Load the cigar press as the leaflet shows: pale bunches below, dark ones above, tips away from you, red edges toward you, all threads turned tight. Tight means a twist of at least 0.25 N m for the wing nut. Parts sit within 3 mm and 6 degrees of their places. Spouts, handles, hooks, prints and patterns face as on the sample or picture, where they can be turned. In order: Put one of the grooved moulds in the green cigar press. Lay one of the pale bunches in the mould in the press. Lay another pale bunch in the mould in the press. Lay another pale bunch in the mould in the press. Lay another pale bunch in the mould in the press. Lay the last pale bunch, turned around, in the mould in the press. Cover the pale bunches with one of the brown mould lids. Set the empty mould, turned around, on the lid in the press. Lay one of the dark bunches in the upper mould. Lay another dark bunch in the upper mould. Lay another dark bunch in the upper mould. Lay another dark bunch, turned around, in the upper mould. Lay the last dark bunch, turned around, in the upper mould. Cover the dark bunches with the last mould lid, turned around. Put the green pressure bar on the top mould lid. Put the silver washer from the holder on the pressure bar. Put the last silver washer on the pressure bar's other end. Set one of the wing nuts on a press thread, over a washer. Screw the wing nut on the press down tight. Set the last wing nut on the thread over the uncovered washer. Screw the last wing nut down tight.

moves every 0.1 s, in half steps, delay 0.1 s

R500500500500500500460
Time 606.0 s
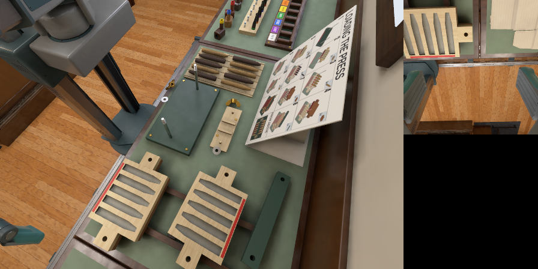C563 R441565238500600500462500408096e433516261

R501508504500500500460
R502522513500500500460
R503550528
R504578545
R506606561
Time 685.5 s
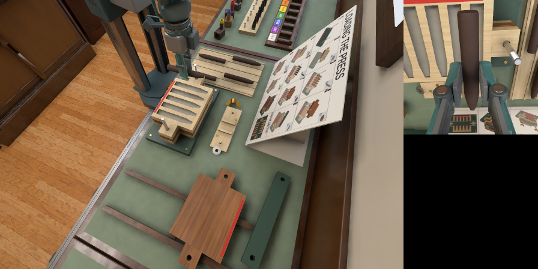C563 R483604358501600500539499592018e473550384

R451528371
R460550395
R470570419
R479572447
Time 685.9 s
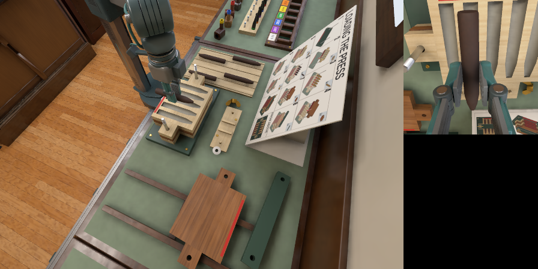C563 R475609338501600500539499592018e468553364

R489562469
R494542486
hold
hold
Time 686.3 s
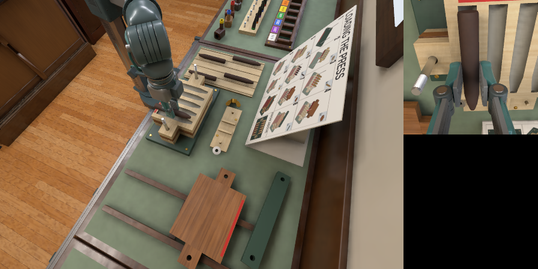C563 R473618333501600500539500592018e466561357

hold
hold
R500504500
R500510500
R500520500499500502500
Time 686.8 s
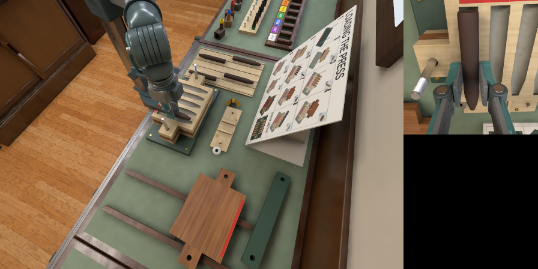C563 R473619333501600500539500592018e466562357

R500526500
R500526500
R500520500
R500512500
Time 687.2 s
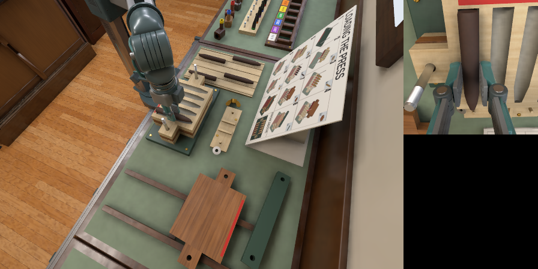C563 R473622333500600499539501592018e466565357

R500506500502500501505
hold
hold
R500500500500500500500
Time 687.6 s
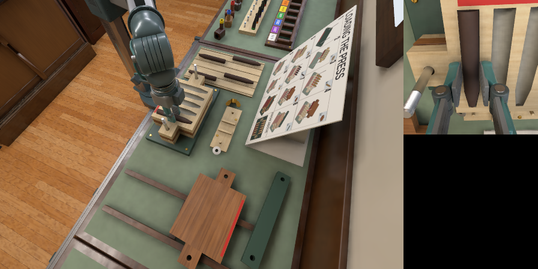C563 R473624333500600500539500592023e466567357

R502498501
R503490503
R508478507
R522464522
R542460539
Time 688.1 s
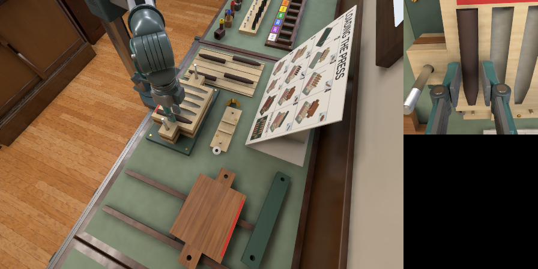C563 R473622333500600500539500592023e466565357

R568470564
R589486583
R607502600
R616512609500502500500
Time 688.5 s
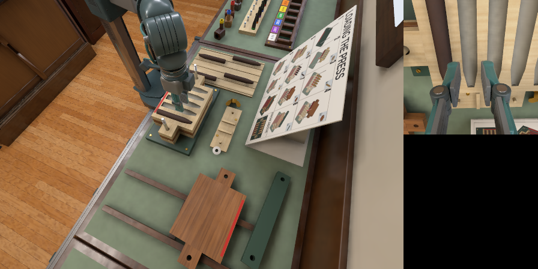C563 R482617341499600500539500592023e474561364

R623516615
R624518618
R624518618
R623520615
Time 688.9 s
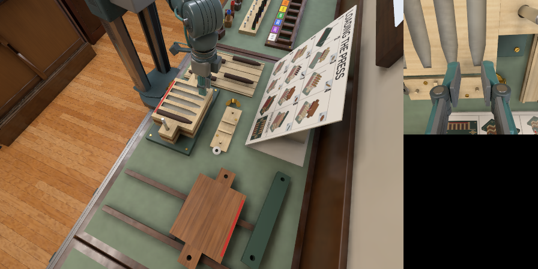C563 R501619358499600500539501592023e489563380

R619522612
R612528608
R600542595
R586554580
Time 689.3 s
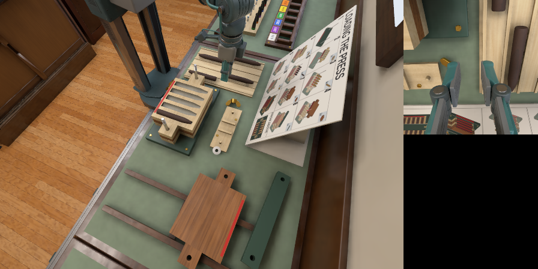C563 R520623375499600500539501592023e505566396

R563558558
R542552539
R520536521
R510520509
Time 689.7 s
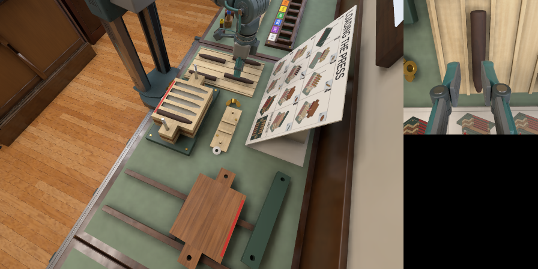C563 R531631386499600500539501592023e515573405

hold
hold
hold
hold
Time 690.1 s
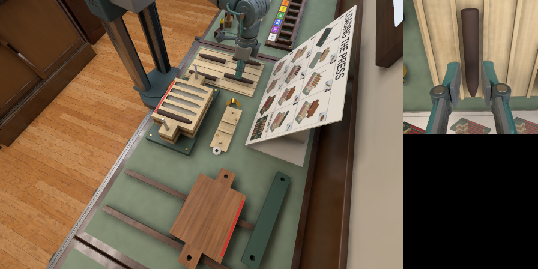C563 R532634387499600500540500592023e515575405

R500506500502502501500
R502512501
R502526501
R504534501
R502534501
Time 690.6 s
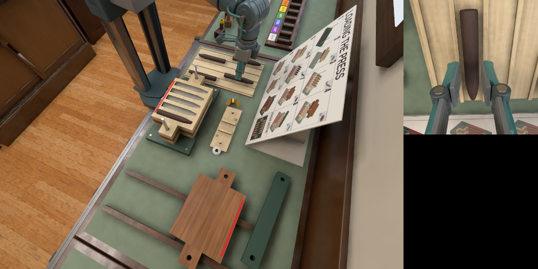C563 R533636387499600501540500592023e516576405

R502528501
R500518500
R500510500500500500493
hold
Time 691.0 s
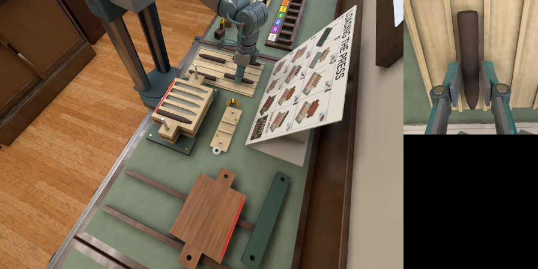C563 R533640387499600501540500592023e516580405

hold
hold
R500498500
R500490500
R500478500
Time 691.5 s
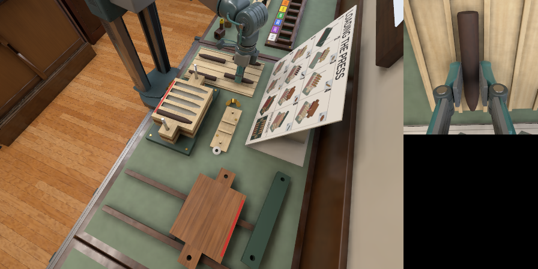C563 R533640387499600501540500592018e516581405

R500448500
R500420500
R498390499
R495372496
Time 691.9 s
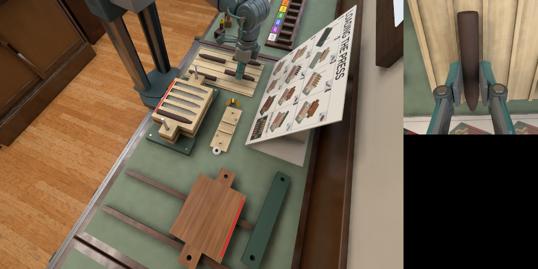C563 R533634387499600501540500592018e516576405

R485370487
R474378477
R455400462
R437422448500498500500
